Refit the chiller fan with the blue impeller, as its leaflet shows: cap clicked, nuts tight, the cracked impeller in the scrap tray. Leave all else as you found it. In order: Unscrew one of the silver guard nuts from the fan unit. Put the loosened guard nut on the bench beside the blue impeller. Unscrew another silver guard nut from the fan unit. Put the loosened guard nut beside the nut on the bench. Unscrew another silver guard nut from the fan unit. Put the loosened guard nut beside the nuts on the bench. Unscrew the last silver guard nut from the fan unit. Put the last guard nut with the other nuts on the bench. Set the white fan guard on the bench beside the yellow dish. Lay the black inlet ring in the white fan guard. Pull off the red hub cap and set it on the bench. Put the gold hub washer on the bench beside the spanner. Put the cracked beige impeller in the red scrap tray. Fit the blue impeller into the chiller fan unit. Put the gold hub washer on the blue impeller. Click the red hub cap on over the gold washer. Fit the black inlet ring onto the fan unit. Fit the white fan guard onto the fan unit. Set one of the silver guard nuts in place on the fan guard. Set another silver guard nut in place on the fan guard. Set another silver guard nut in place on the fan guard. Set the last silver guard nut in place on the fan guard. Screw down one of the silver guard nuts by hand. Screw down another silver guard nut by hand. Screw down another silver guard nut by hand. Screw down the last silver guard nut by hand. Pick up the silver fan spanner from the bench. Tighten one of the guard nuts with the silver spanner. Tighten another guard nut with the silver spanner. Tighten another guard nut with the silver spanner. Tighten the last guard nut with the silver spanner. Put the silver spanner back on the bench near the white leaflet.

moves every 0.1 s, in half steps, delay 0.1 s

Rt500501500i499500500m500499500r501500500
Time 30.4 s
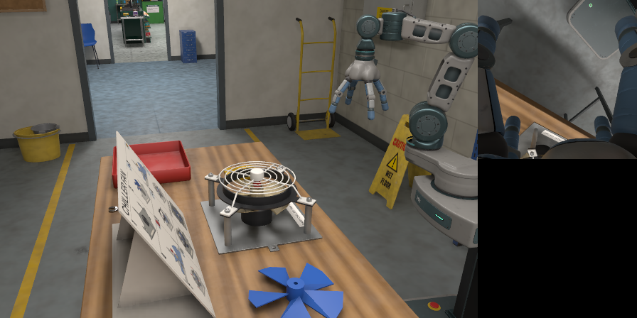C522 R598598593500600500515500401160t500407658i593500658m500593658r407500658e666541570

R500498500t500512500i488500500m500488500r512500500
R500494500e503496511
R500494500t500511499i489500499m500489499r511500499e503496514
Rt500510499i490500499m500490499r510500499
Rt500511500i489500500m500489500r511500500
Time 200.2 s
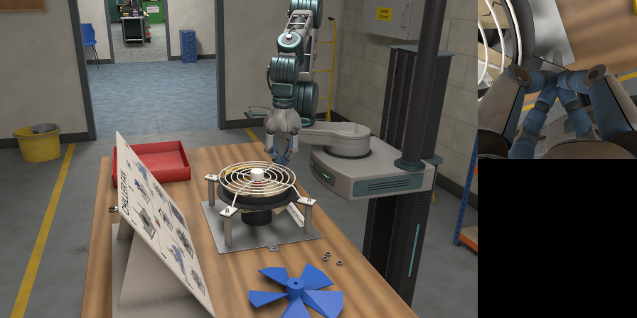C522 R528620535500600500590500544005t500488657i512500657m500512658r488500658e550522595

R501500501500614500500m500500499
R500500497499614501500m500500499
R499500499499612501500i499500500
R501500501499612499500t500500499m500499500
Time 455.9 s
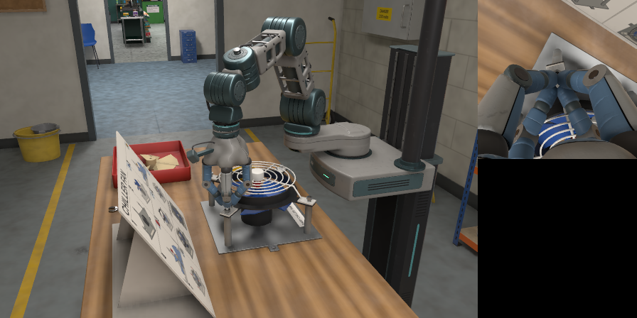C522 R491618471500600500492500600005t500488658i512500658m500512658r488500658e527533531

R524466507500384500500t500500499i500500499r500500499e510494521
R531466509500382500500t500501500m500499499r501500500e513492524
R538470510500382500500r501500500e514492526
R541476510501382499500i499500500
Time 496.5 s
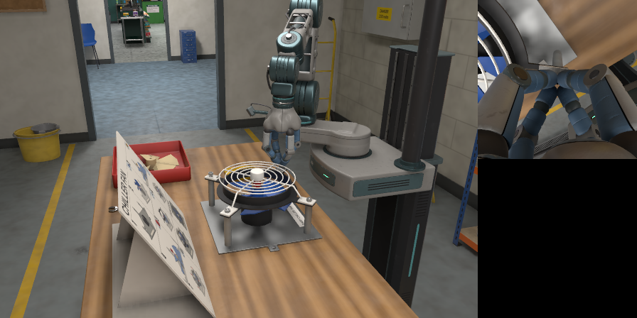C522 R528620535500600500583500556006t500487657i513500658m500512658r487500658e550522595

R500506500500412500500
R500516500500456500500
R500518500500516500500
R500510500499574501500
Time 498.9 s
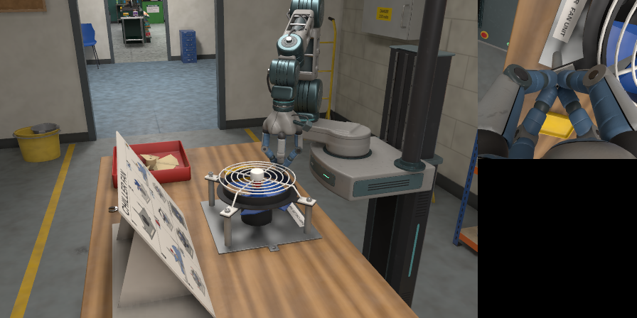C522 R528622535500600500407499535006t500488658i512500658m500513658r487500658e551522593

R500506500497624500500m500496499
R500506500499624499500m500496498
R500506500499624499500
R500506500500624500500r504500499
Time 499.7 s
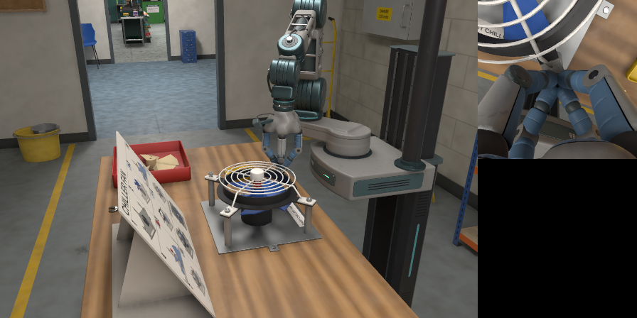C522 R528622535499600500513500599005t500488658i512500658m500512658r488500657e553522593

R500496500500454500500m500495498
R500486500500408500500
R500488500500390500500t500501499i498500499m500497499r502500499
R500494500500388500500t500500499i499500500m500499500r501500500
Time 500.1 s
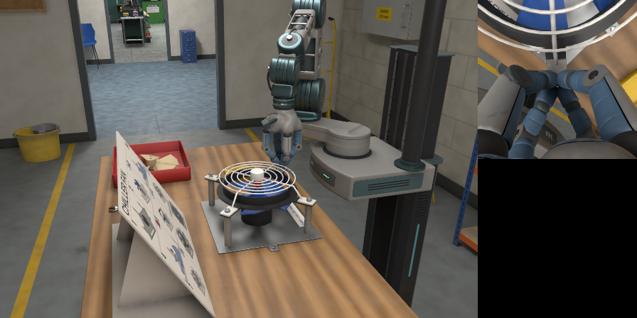C522 R528621535499600499461500592004t500488658i512500658m500512657r488500657e552522594

R500500500501386501500t500499500i500500499m500500499r499500500
R499500499501386501500i500500499m500500499
R500500500501388499500m500499500
R500500500501388499500t500501500i499500500m500499500r501500500
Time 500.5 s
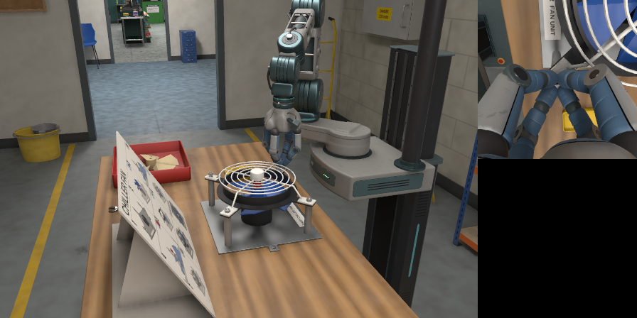C522 R528620535499600500409500542006t500487658i513500657m500513657r487500658e552522595

R500500500500388500500r501500500
R500500500501386501500i499500500
R500500500501386501500
R499500499500388500500
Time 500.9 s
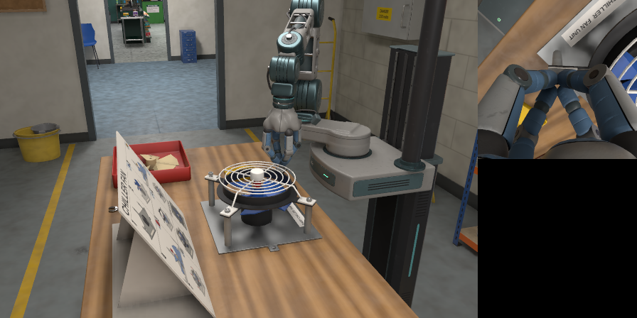C522 R528620535499600500408499461006t500488658i513500658m500513658r487500658e551522595

R500500500500388500500
R501500501501388501500
R500500500501386501500
R499500499500386500500
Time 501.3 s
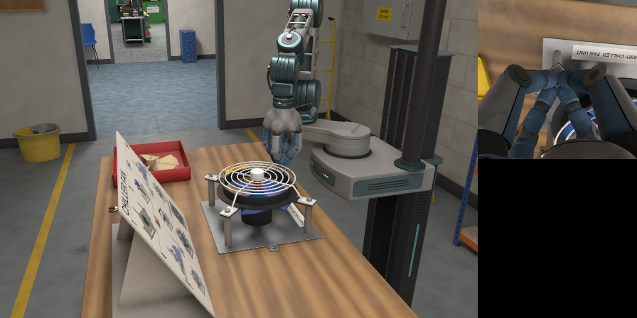C522 R528620535499600499477499403006t500488658i513500658m500513658r487500658e551522595

R500500500501388499500
R501500501501388501500
R500500500501388501500
R500500500501388501500
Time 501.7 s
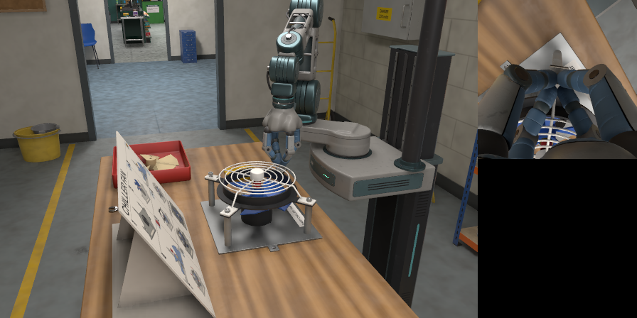C522 R528620535500600500556500417006t500488658i513500658m500513658r487500658e551522595

R500500500500386500500
R500500500500386500500
R500500500501388501500
R500500500501388501500
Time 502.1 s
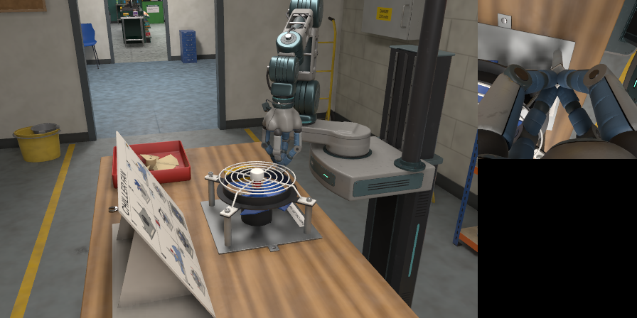C522 R528620535500600500599500486006t500488658i513500658m500513658r487500658e550522595

R500500500500388500500
R500500500500386500500
R500500500500386500500
R500502500500394500500
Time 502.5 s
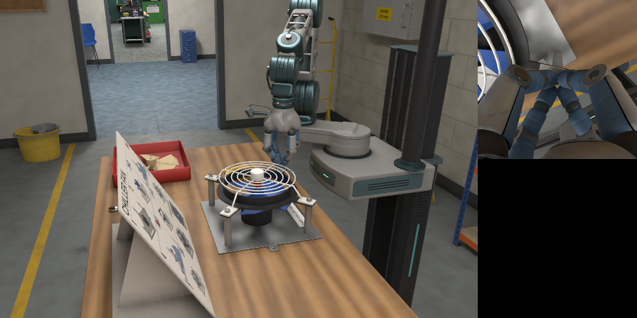C522 R528620535500600500583500556006t500488658i513500658m500513658r487500658e550522595

R500510500500434500500
R500518500500484500500
R500514500500546500500
R500506500499596501500
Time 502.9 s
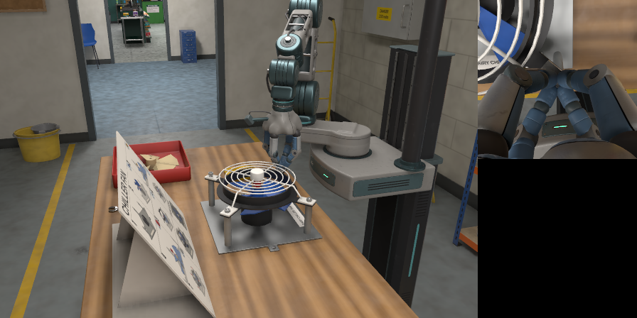C522 R528622535500600500566500575006t500488658i513500658m500513658r487500658e550522594

R500506500499620501500
R500506500500624500500
R500506500500624500500
R500506500500624500500t500501499
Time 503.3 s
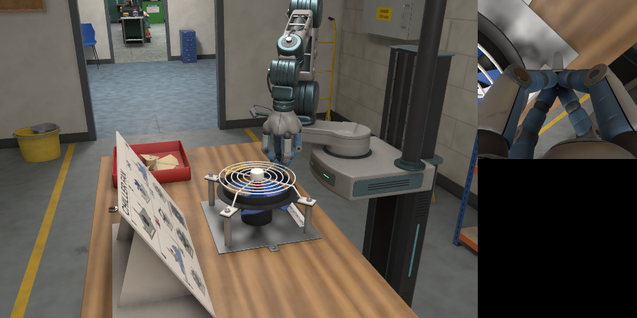C522 R528623535499600500600501497006t500488658i513500658m500513658r487500658e550522594

R500506500499624499500i498500499r502500499
R500506500499624499500
R500504500499624499500
R500504500500624500500i498500500m500498500
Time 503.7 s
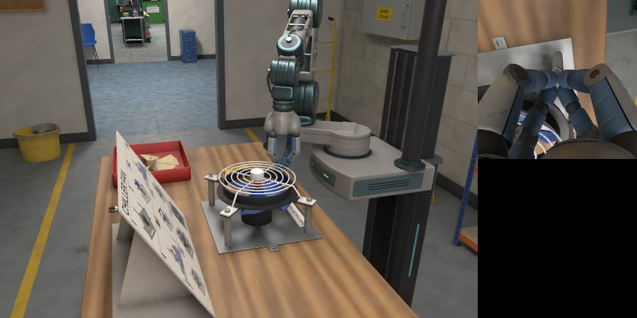C522 R528623535499600499560500420006t500487657i513500657m500513658r487500658e550522594

R500506500500624500500
R500506500499624499500i497500500
R500504500499622499500m500498499r503500499
R500506500499622499500t500502500i497500499
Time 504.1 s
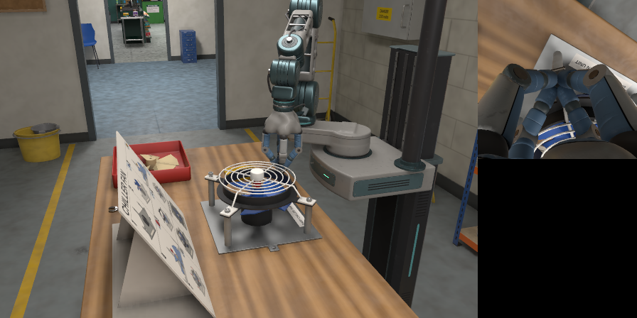C522 R528623535499600500475499403006t500487657i513500658m500512658r487500658e550522594

R499506499499624499500e504496490
R500506500499624499500
R501506501499624499500t500503499
R499506499499624499500t500502499i496500498
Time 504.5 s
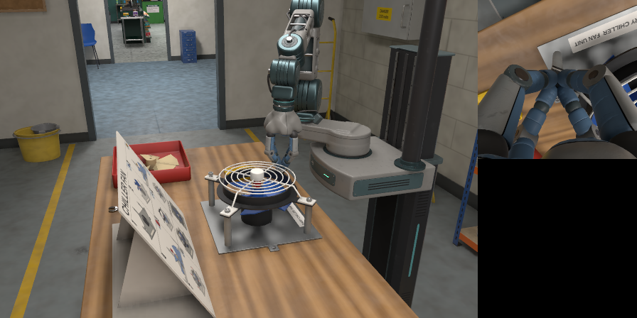C522 R528623535499600499414499449006t500488658i513500658m500513658r487500658e551522593

R499506499500624500500
R500506500500624500500r504500498
R499506499499624499500
R500506500499624499500
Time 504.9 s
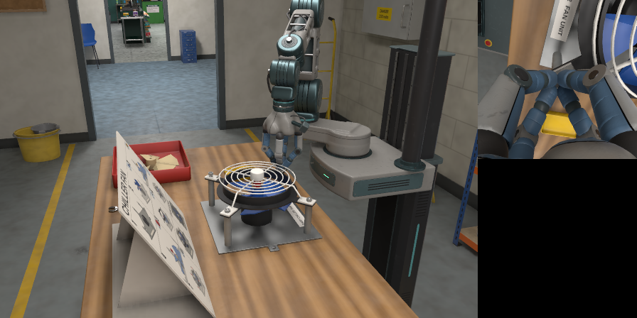C522 R528623535500600500407499536006t500488658i512500658m500513658r487500658e551522593

R500506500500624500500t500502498i496500498m500498498
R500506500500624500500m500497498
R500506500499624501500r504500498
R500504500499616501500e509504497
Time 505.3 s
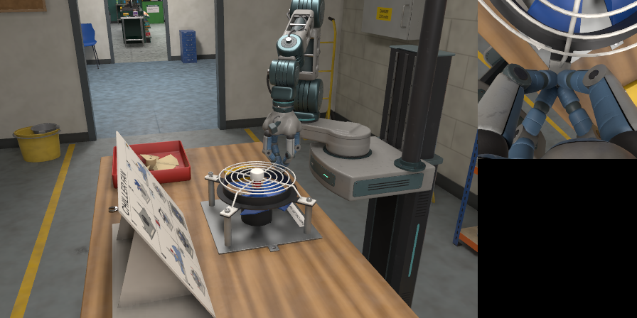C522 R528623535499600500481500598006t500488657i512500658m500513657r488500657e551522593

R500504500500574500500
Ri495500497m500496498r505500497
Rt500504498i491500496m500492496r508500496
R500504500500502500500i492500496
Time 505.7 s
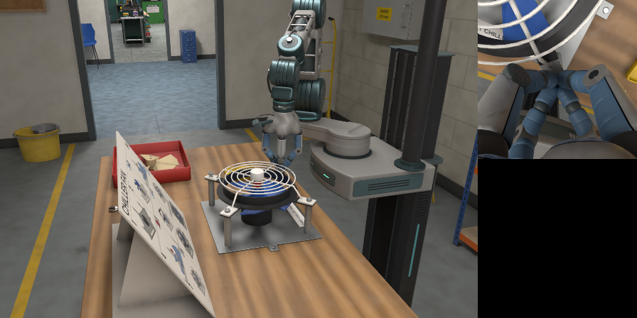C522 R528623535499600500513500599005t500488657i511500657m500512657r488500657e552522593

Rm500493497
hold
R500500500500476500500
R500490500500432500500
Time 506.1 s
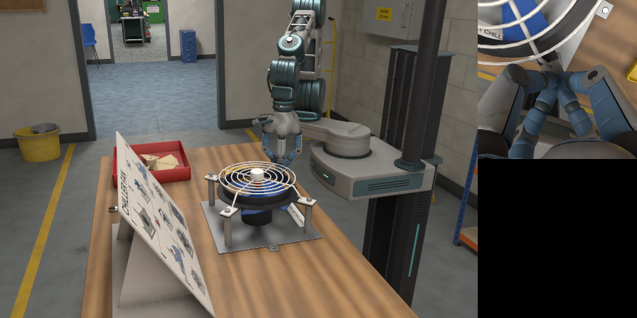C522 R528623535499600500511500599003t500489656i510500656m500511656r489500656e552522593

R500488500501400499500m500494497
R501492499501388499500t500504498i492500496m500493496r508500496
R500498500500386500500t500505497i491500495m500491495r509500495
R500498500500408500500i490500495m500490495r510500495
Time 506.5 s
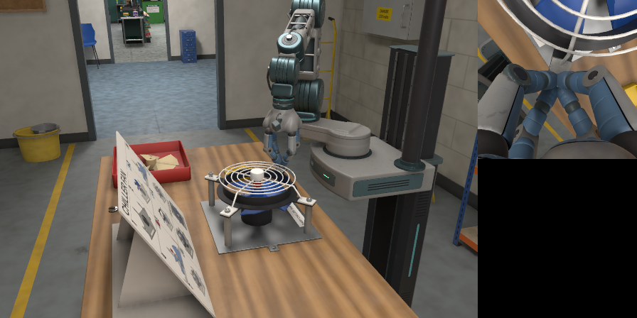C522 R528621535500600500434500575003t500489656i510500657m500511656r489500656e552522594

R500500500500454500500
R500500500500488500500t500506497i489500494m500489494r511500494
R500500500t500507497i488500494r512500494
R500500500500500500500t500503499i494500497m500494497r506500497
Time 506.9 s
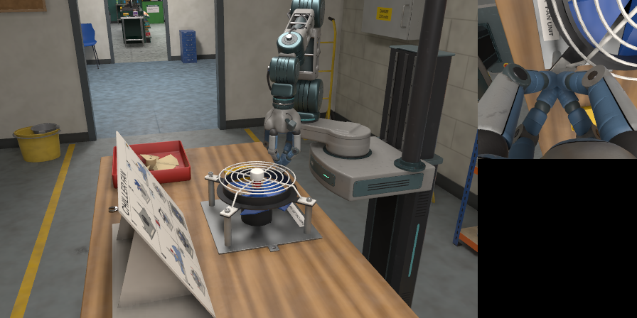C522 R528621535500600500420500560003t500489656i510500657m500511656r490500656e552522594

R500498500500484500500t500501500i497500499m500498499r502500499
R500496500500462500500t500499501i503500501m500502501r498500501
R500498500501434499500t500499501
R500500500501406499500
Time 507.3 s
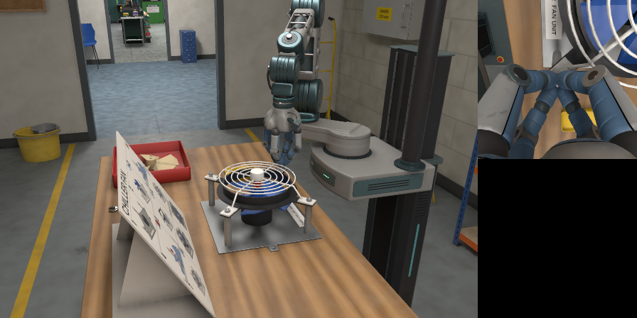C522 R528620535500600500410500544006t500488657i512500658m500513657r488500657e552522595

R500500500500392500500
R499500501500388500500m500499500
R499500501500388500500t500501500i499500500
R499500499500388500500
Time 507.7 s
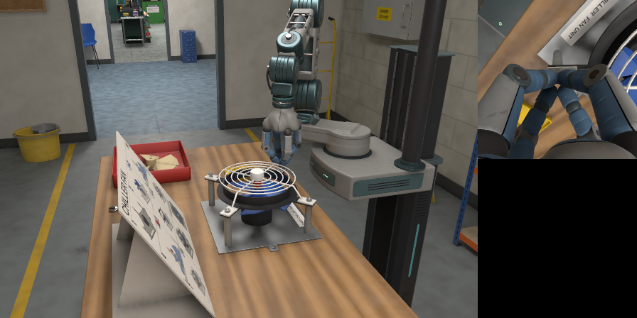C522 R528620535500600500409500457007t500487658i513500658m500513658r487500658e551522595

R501500499500386500500
R501500501501386501500
R500500500501388501500
R500500500500388500500
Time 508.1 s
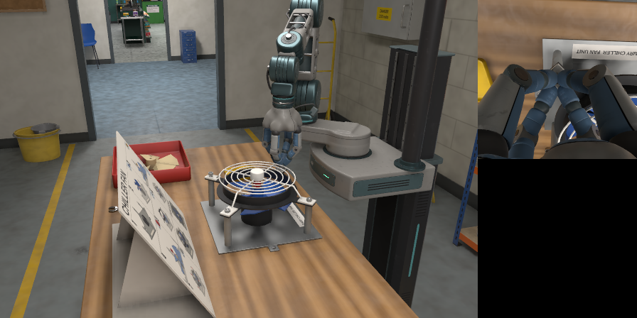C522 R528620535500600500471500404007t500487658i513500658m500513658r487500658e551522595

R500500500500388500500
R500500500500388500500
R500500500500386500500
R500500500501386501500
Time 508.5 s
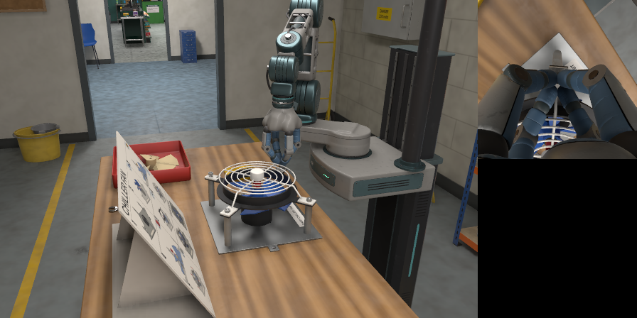C522 R528620535500600500551499414007t500487658i513500658m500513658r487500658e551522595

R500500500501388501500
R500500500500388500500
R500500500500386500500
R500500500500386500500
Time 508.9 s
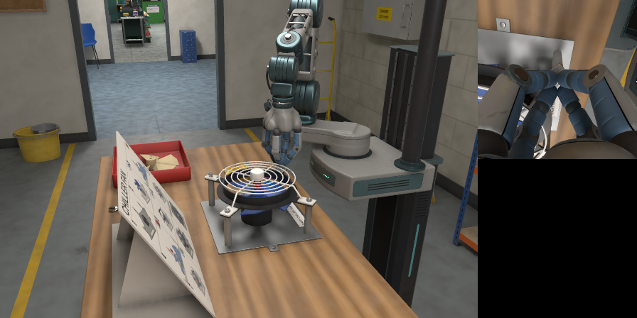C522 R528620535500600500598500481007t500487658i513500658m500513658r487500658e550522595

R500500500500388500500
R500500500500388500500
R500500500500388500500
R500500500499388501500
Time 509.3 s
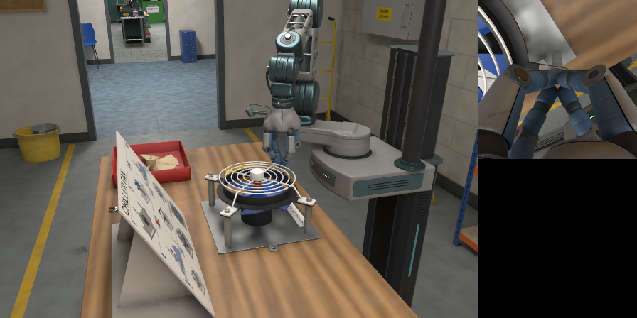C522 R528620535500600500586499551007t500487658i513500658m500513658r487500658e550522595

R500508500499420501500
R500516500500466500500
R500516500500528500500
R500508500500584500500
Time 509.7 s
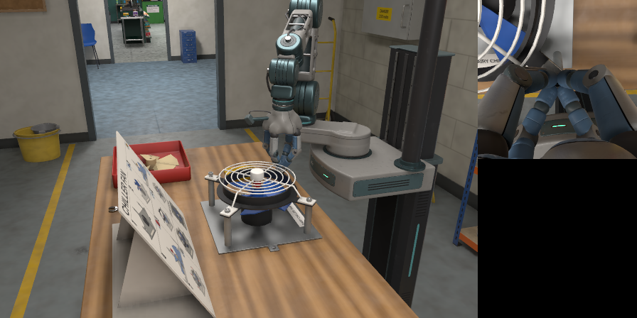C522 R528623535500600500562500579007t500487658i513500658m500513658r487500658e550522594

R500502500500614500500
R500504500500624500500i499500499
R500504500500624500500t500501499r501500500
R500502500500624500500m500498499
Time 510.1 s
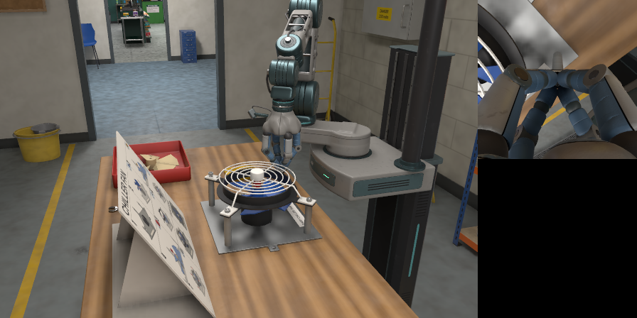C522 R528623535500600500599500516007t500487658i513500658m500513658r487500658e550522594

R500502500500624500500i498500499
R500502500500624500500r502500499
R500502500500624500500e504498493
R500502500500624500500t500502499
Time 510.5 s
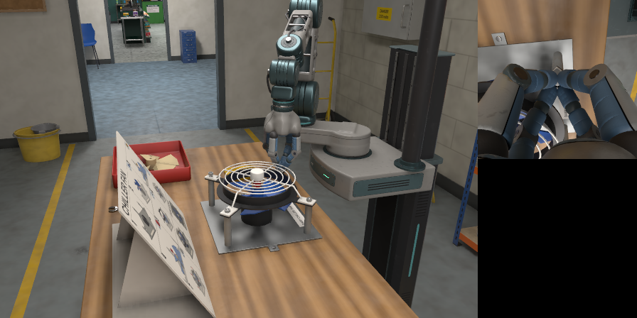C522 R528623535500600500566500425006t500487657i513500658m500513658r488500658e550522594

R501502501500624500500t500501500i497500499m500498499
R499504499499622499500
R499504499499622499500i499500500
R500502500499622499500m500498499
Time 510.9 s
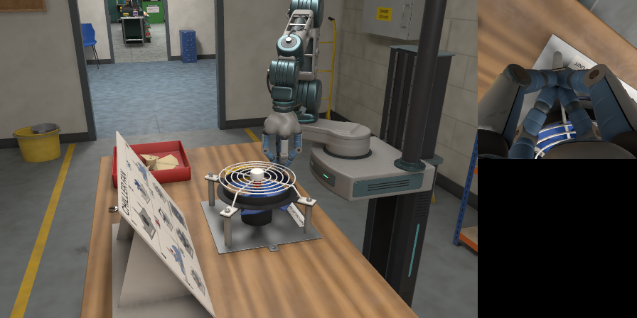C522 R528623535500600500482500402006t500487658i512500658m500513657r488500658e551522593

R500502500500622500500r502500499
R500502500500622500500m500497499
R500502500500624500500i498500499
R500504500500624500500
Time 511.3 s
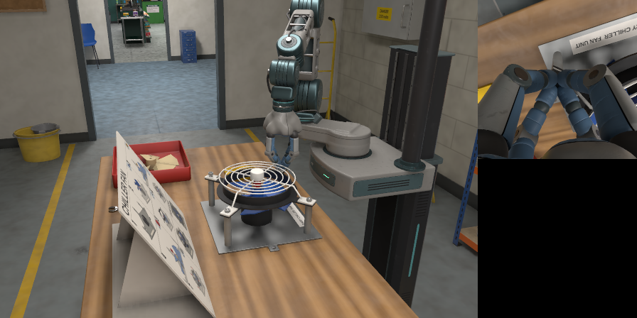C522 R528623535500600500418500443006t500487658i513500658m500512657r488500657e551522593

R500504500500622500500
R500502500500622500500
R500502500500622500500t500502499
R500504500499622501500r503500499e510504499
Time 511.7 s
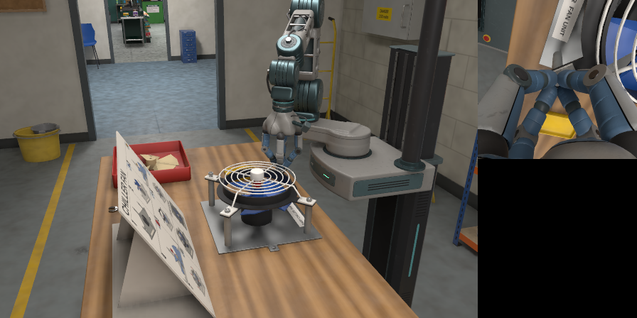C522 R528623535500600501404500529006t500487658i512500658m500512658r488500657e551522593

R500502500499622501500i498500499
R501502501500624500500m500497499
R499504499499624499500
R500504500500620500500r502500499
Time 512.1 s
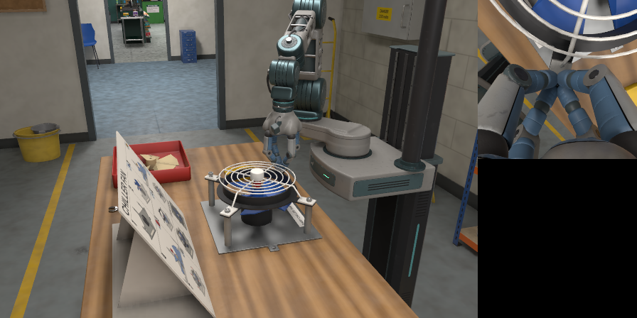C522 R528623535500600501464500593005t500488657i512500658m500512658r488500657e552522593

R500504500500586500500
R500504500500540500500
Ri497500499
hold
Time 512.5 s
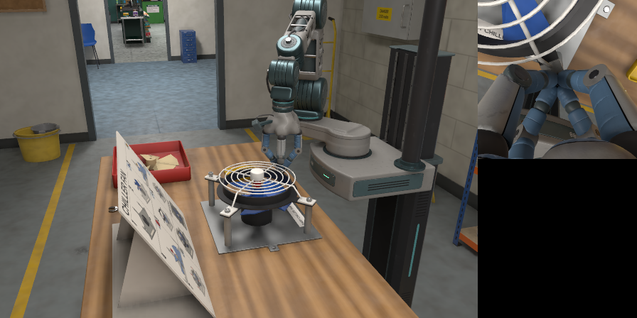C522 R528623535500600500514500599005t500488657i512500658m500512658r488500657e553522593

hold
R500492500500452500500
R500484500500406500500
R500488500500388500500t500501500i498500499m500499500r501500500
